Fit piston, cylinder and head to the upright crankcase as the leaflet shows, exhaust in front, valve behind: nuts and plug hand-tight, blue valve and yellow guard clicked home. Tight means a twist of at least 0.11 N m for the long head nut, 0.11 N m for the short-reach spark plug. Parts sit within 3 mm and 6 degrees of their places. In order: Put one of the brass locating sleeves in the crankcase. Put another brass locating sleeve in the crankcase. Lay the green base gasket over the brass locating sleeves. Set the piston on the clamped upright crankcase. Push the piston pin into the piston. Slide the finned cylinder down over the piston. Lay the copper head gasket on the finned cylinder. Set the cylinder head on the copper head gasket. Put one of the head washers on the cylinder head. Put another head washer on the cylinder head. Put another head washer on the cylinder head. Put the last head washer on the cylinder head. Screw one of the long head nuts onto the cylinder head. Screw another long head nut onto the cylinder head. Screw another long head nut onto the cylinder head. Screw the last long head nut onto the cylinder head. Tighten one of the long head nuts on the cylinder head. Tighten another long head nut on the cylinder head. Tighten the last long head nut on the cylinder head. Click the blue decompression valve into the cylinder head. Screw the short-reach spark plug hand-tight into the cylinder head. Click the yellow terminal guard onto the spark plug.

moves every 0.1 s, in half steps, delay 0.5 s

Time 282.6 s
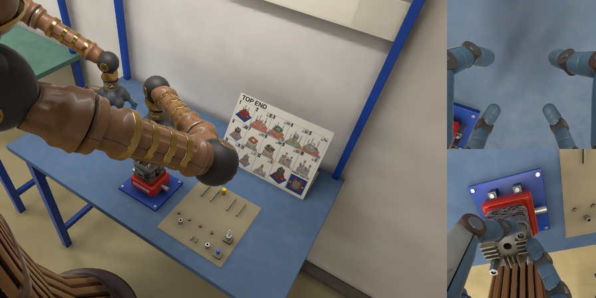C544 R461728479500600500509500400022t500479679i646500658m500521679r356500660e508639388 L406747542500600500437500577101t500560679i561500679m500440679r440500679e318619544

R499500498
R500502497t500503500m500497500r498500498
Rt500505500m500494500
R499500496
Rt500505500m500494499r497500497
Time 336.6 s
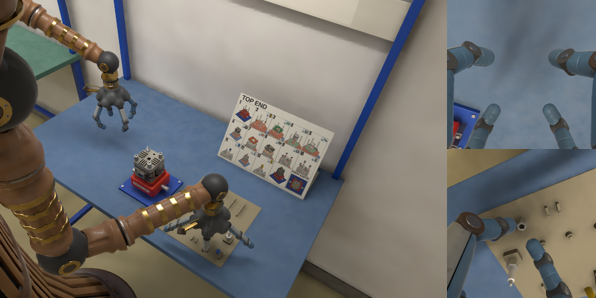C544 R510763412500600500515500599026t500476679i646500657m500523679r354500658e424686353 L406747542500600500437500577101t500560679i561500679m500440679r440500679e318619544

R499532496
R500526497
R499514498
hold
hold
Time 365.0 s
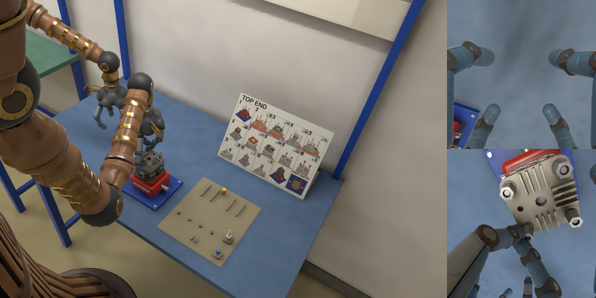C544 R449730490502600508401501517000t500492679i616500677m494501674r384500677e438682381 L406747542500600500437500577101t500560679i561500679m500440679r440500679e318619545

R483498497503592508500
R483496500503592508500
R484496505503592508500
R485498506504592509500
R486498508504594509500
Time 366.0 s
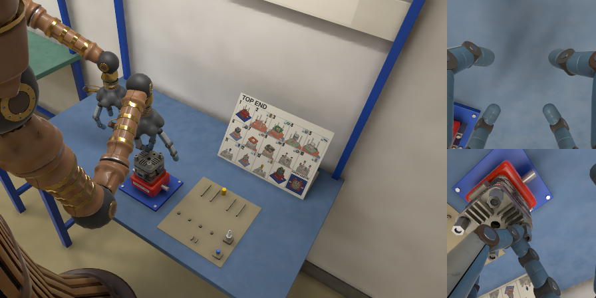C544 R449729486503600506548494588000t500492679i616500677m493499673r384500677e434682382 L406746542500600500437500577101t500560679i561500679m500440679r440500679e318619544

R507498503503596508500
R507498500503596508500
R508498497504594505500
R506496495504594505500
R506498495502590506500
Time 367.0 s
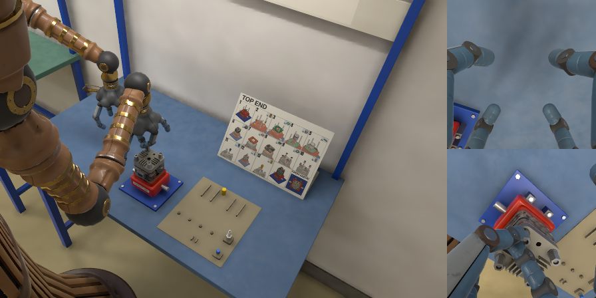C544 R446729489502600507575503433000t500494678i616500677m490493669r384500677e430682383 L405747542500600500437500577101t500560679i561500679m500440679r440500679e319619544

Rt500489500i518500488m509526510r480500486
Ri511500491m510526511r486500490
Rt500499500m510518507
Rm507509503
R498504501500488500500m504502501
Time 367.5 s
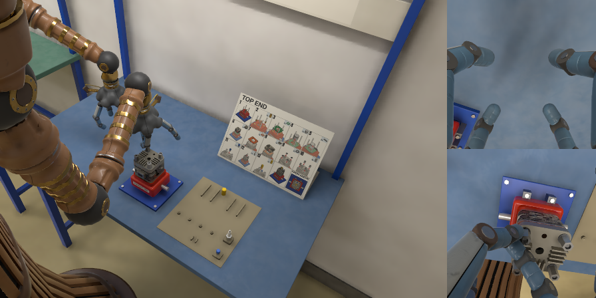C544 R447729489502600507541505409000t500489679i626500672m488496669r376500673e430682383 L406747542500600500437500577101t500560679i561500679m500440679r440500679e319619544

R497502500500452497500m501496499
R499496498501420494500m499495499
R499494496500408493500m499496499
R501494494498408494500
R499496496498408494500
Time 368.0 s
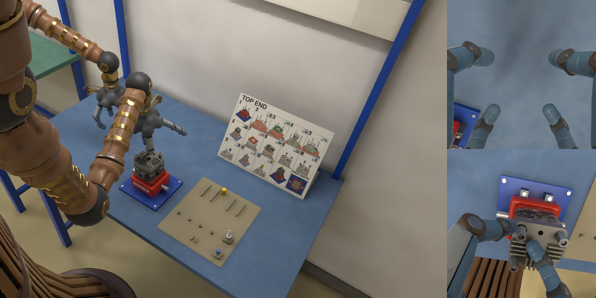C544 R448728488502600506540505409026t500479679i645500658m498524679r354500658e430682383 L406746542500600500437500577101t500560679i561500679m500440679r440500679e319619544

R500498497498408494500
R500498497498408494500
R499498498498408494500
R499498498498408494500
R500500497498408494500
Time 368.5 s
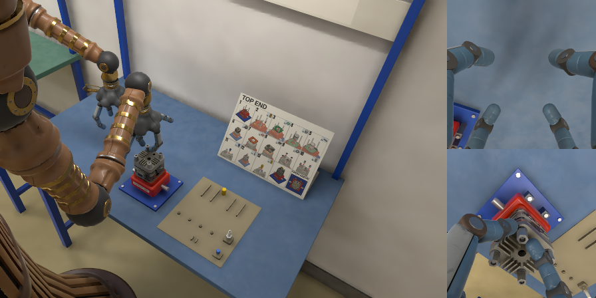C544 R447729488502600507590501456023t500479679i646500658m500522679r354500657e431682382 L406746542500600500437500577101t500560679i561500679m500440679r440500679e318619544

R499500496498408494500
R502498496498408494500
R502500496500406493500
R502500496500406493500
R502500496498408494500
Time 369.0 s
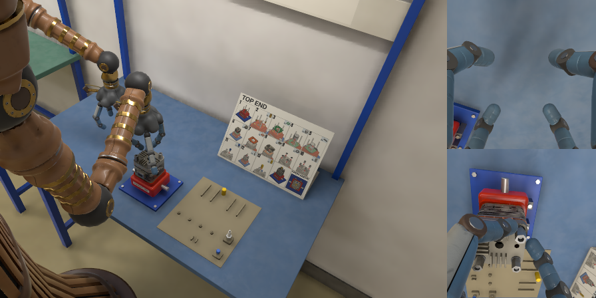C544 R447728488502600506591495542023t500479679i646500658m500521679r354500657e432682382 L406747542500600500437500577101t500560679i561500679m500440679r440500679e318619544

R506500498497408492500
R509500499499404491500
R506502498499400491500
R500502497500400493500
R498500497500402493500
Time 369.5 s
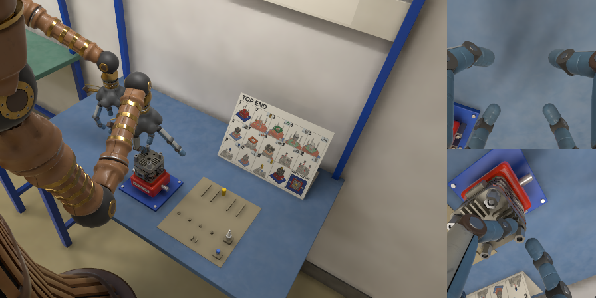C544 R447728488502600507523493597023t500479679i646500658m500521679r354500657e434682382 L406747542500600500437500577101t500560679i561500679m500440679r440500679e318619544

R496496495500402493500
R496496498500402493500
R499498498499404491500
R500500497497404492500
R502500496498404494500
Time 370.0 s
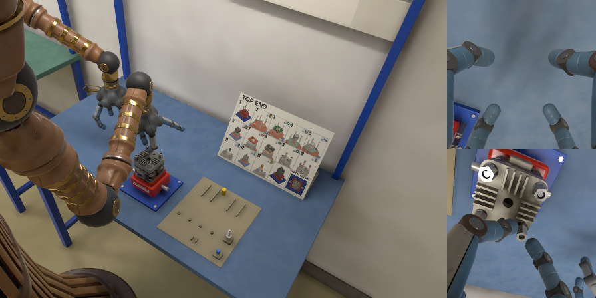C544 R448729488502600506437496577022t500480679i646500657m500521679r354500658e436682382 L406747542500600500437500577101t500560679i561500679m500440679r440500679e319619544

R502498496498404494500
R499498496498406494500
R499498496498414494500
R499498496499430496500
R501496494500462497500
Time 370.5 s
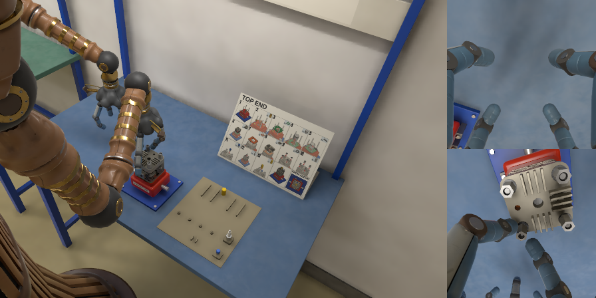C544 R447728488502600506400503494022t500480679i646500657m500521679r354500658e439681382 L405746542500600500437500577101t500560679i561500679m500440679r440500679e318619544

hold
hold
Rm508499500
hold
hold
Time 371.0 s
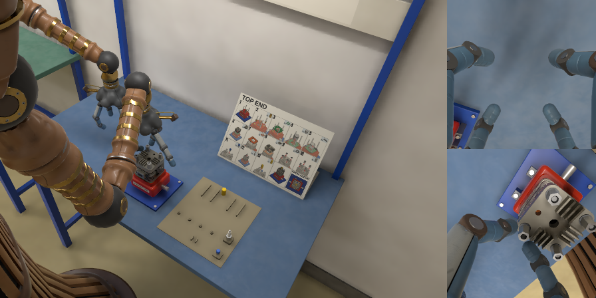C544 R447729489502600507437506422022t500480679i646500657m493521679r354500658e441681381 L405747542500600500437500577101t500560679i561500679m500440679r440500679e318619544

R504498495
hold
R504498495499500498500
R503500498
hold
hold
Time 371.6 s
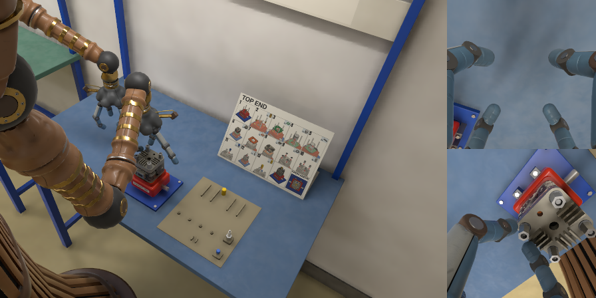C544 R447729488502600507441507420023t500480679i646500657m492522679r354500658e441681381 L406747542500600500437500577101t500560679i561500679m500440679r440500679e319619544

Rm500498499
hold
hold
hold
hold
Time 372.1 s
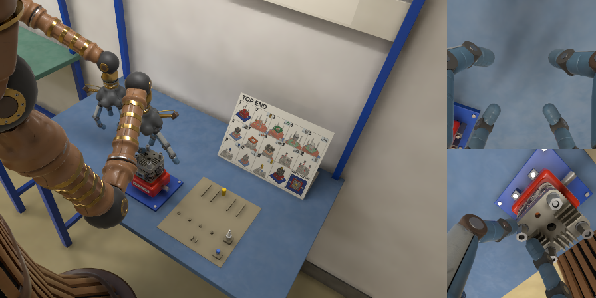C544 R448728488502600506441507419023t500480679i646500657m500523680r354500658e442681381 L406746542500600500437500577101t500560679i561500679m500440679r440500679e319619544

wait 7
R499500498500500500500
R500502500494500502500
R501504502491500504500t500503500
R501502502492500503500t500505500
Rt500506500
Rt500506500m500498499
Rt500506500
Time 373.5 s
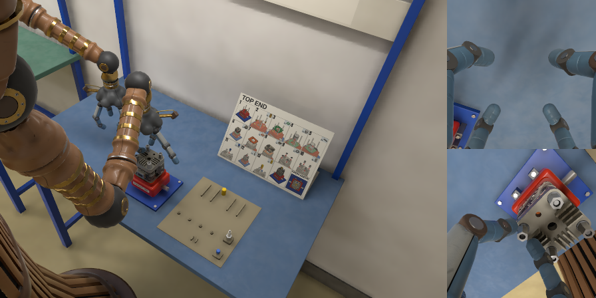C544 R447728488502600505441506419023t500480679i646500657m500523679r354500658e442681382 L406746542500600500437500577101t500560679i561500679m500440679r440500679e318619544

Rt500506499
Rt500507499
Rt500503498m499495498
Rt500506496i498500502m499489495r503500502
Rt500510494i494500505m499483492r507500506
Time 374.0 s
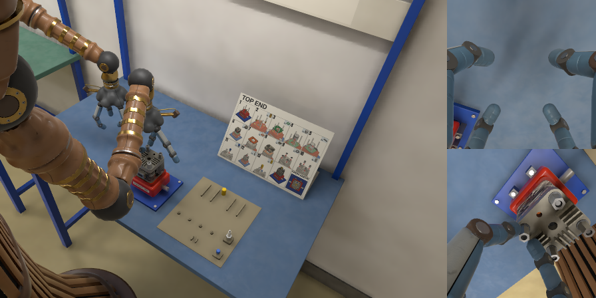C544 R447729489500600501441501419019t500486680i646500657m500524680r354500658e444679386 L406747542500600500437500577101t500560679i561500679m500440679r440500679e319619544

R500504493t500512493i492500506m500480490r508500506
Ri492500506r508500506
R500502493500506500500t500509495i492500506m501488494r508500506
R500502493500528500500i492500505r508500505
R500502493500554500500i492500505r508500505
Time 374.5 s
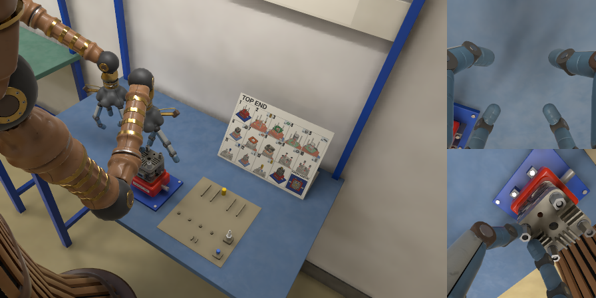C544 R447728489500600501441501419015t500490679i645500658m500525680r356500659e444679386 L406747542500600500437500577101t500560679i561500679m500440679r440500679e318619544

R498502494500578503500i492500505m500488494r508500505
R498502494500592503500i493500504r508500505
R497504492498598501500i493500504r508500505
R496504491498600501500i493500504m499489494r509500504
R493502490500598503500i494500503m501491495r507500504
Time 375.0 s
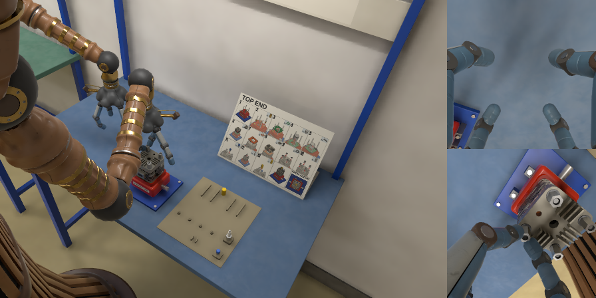C544 R448729489500600501434501425007t500491678i634500667m500518677r367500667e444679385 L406747542500600500437500577101t500560679i561500679m500440679r440500679e318619544

R491502491500598503500t500511494i494500503r505500502
R491502491498598501500i495500503m502492496
R490502493498598501500
R488504494501598502500m502493496r501500500
R486504495501598502500
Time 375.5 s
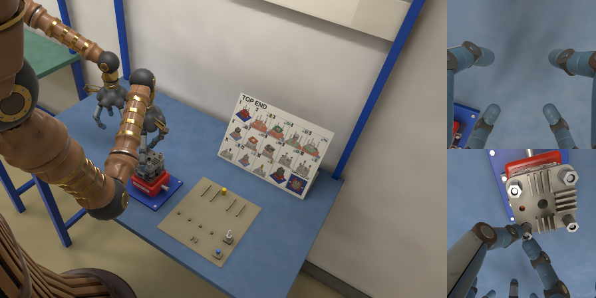C544 R449729489500600501400500500005t500491678i623500673m499516677r379500675e441680386 L406747542500600500437500577101t500560679i561500679m500440679r440500679e318619544

R486502498500596503500t500512493
R486502501501594504500t500511494m501491495
R487502502502594503500
R488502504501594502500
R489502505501594502500
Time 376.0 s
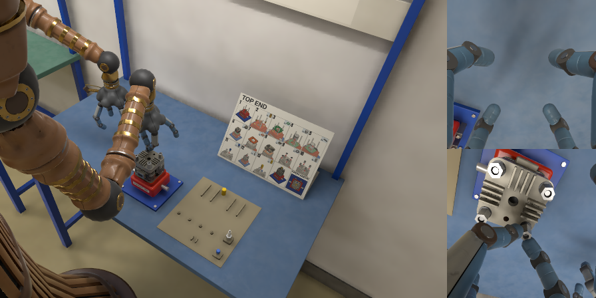C544 R449729488501600501449500586005t500490679i616500677m499515676r385500677e438680386 L406746542500600500437500577101t500560679i561500679m500440679r440500679e318619544

R490502507503594500500t500512493
R491500509503594500500
R496498508504594502500
R497498507504594502500
R498496504503594500500
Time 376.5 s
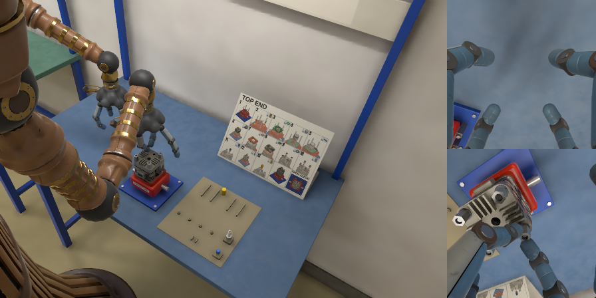C544 R449729487500600500537500593006t500489680i616500677m496514676r385500677e435680386 L406746542500600500437500577101t500560679i561500679m500440679r440500679e318619544

R501496504503596500500m507493496
R501498504503596500500
R501498504503594500500
R502498503500594500500m508491495
R504498502500596500500
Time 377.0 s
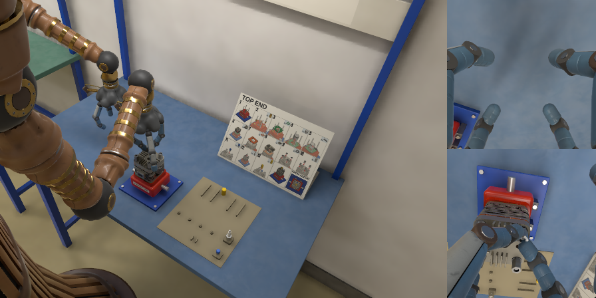C544 R447729488500600500596500529003t500491679i616500677m494513675r385500677e433681386 L405746542500600500437500577101t500560679i561500679m500440679r440500679e318619544

R504498502503594500500
R504498502503578500500
R504498499502558499500t500508496m504492496
R504498499502534499500t500503499m502497499
Rt500500499m499500500
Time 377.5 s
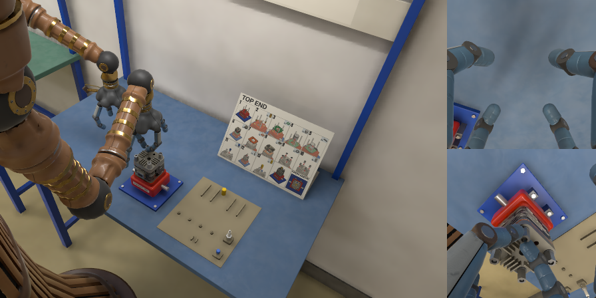C544 R447729488500600500582500443005t500490679i616500677m495516676r385500677e430681387 L405746542500600500437500577101t500560679i561500679m500440679r440500679e318619544

Rt500499499m500501500
Rt500498500m500502500
Rt500497500i502500499m501504500r498500499
Rt500496500m501504500
Rt500496499i505500497m501503500r495500498
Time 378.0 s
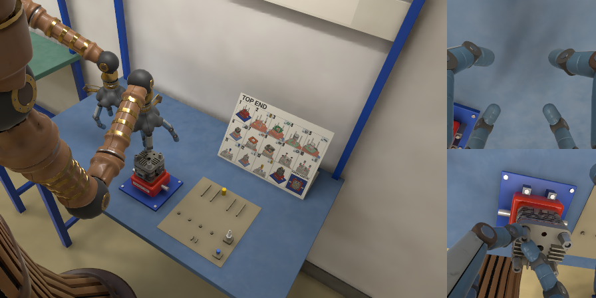C544 R447729488500600501540501408008t500489680i616500677m495517677r385500677e429681387 L406747542500600500437500577101t500560679i561500679m500440679r440500679e319619544

Rt500493500i514500493m502502501r487500494
Ri515500491m503501501r485500492
R500498497500492500500i515500491r485500491
R500498497500458500500t500499500i512500492m502500501r487500491
R499496496500422500500i511500492m501499501r488500492
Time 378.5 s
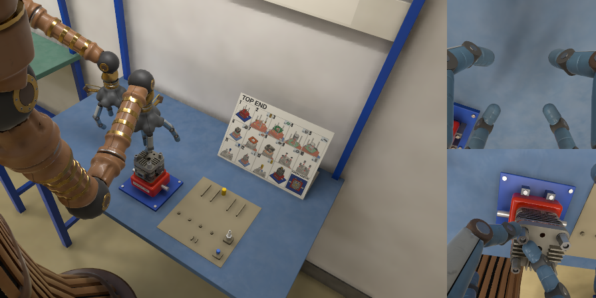C544 R448729489500600501540501408016t500485679i617500676m495520676r384500676e429681387 L406747542500600500437500577101t500560679i561500679m500440679r440500679e319619544

R499496496500406500500i508500494r491500493
R500496497499402498500i505500496m501499501r494500495
R500496497500402497500i505500496r496500497
R500496497502404499500
R500498497500404500500
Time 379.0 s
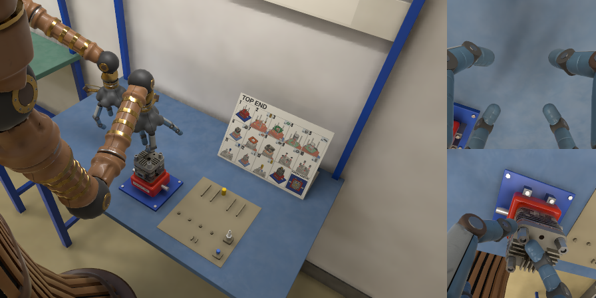C544 R447729489500600501560501420023t500479679i639500664m499522678r363500665e429681387 L406747542500600500437500577101t500560679i561500679m500440679r440500679e318619544

R500498497500402500500
R499498498500402500500
R500498497500404497500
R500498497500404497500
R499500496500404500500
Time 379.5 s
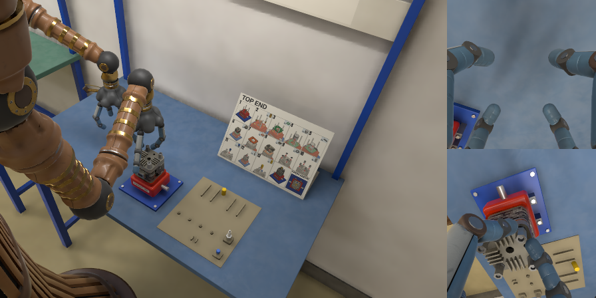C544 R448728488500600501600500500022t500479679i645500658m500521679r354500658e432681386 L406747542500600500437500577101t500560679i561500679m500440679r440500679e318619544

R499498496500404500500
R500498497499402498500
R499500498499402498500
R500500497500404500500
R499498496502404499500
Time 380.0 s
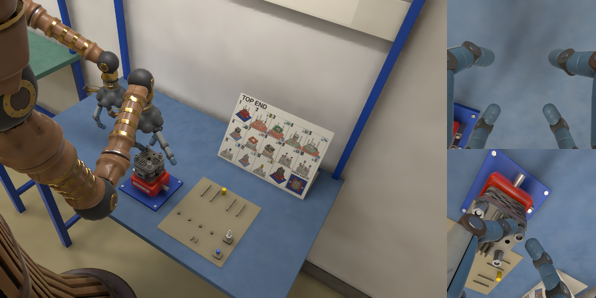C544 R448728489500600501559499581022t500479679i646500658m500521679r354500658e434681386 L406747542500600500437500577101t500560679i561500679m500440679r440500679e318619544

R499498496502402499500
R499498496499402498500
R500498497499404498500
R499500498502404499500
R500500497502404499500
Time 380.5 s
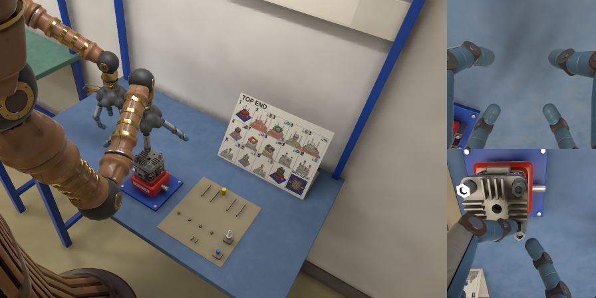C544 R448728489500600501469499595022t500479679i646500658m500521679r354500658e437680386 L406747542500600500437500577101t500560679i561500679m500440679r440500679e318619544

R499498496499404498500
R499498496499404498500
R500498497502402499500
R500498497502402499500e508498504
R499498496500410500500
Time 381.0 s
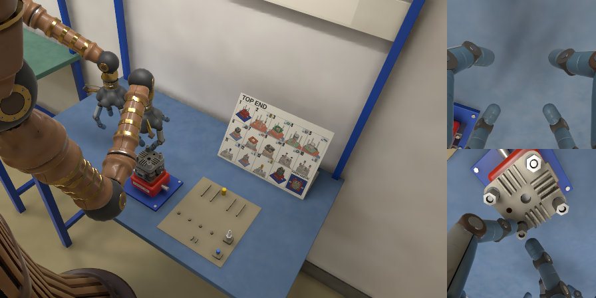C544 R448728489500600501408500540022t500479679i646500658m500521679r354500658e440680386 L406747542500600500437500577101t500560679i561500679m500440679r440500679e318619544

R498498497500422500500
R500498497502446499500
hold
R499500496500496500500
hold
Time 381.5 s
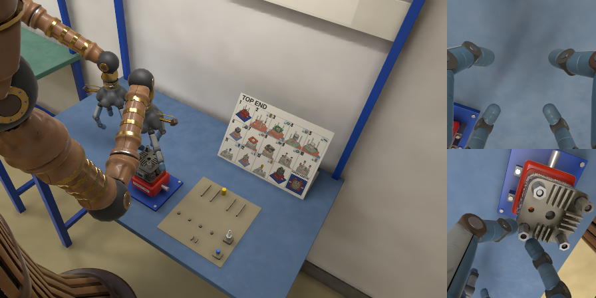C544 R448728489500600501418501442022t500479679i646500658m500521679r354500658e442680385 L406747542500600500437500577101t500560679i561500679m500440679r440500679e318619544

hold
hold
hold
R500498497
hold
hold
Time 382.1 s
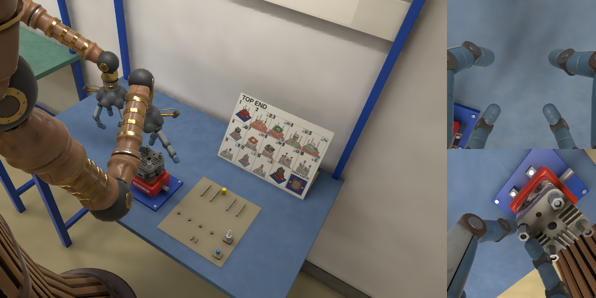C544 R447728488500600501441501419022t500479679i646500658m500521679r354500658e444679385 L406747542500600500437500577101t500560679i561500679m500440679r440500679e318619544

R499502496
Rt500503500m500497500
Rt500505500m500495500
R500502497t500505500
Rt500505500m500495500
Rt500505500m500495500
Rt500505500m500494500
R500502497500504500500t500506499m500496499
R500502497500528500500t500504498i499500501m500493497
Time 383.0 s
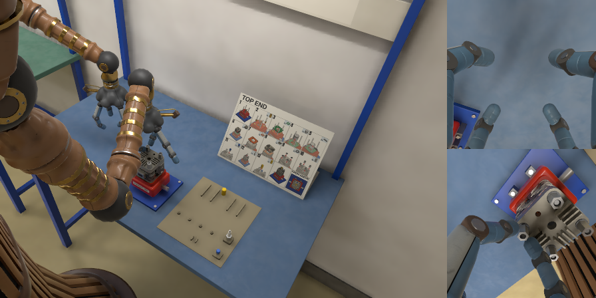C544 R447729488500600501441501419015t500483679i646500658m500518679r354500658e444679385 L406746542500600500437500577101t500560679i561500679m500440679r440500679e318619544

R500500497500554500500t500507495i496500504m501488493r504500503
R499500496500576500500t500509494i493500506m500483490r507500506
R499498496500592500500t500510494i491500507r508500506
R499498496501598502500i490500508r508500506
R499498496501598502500i493500505r508500506
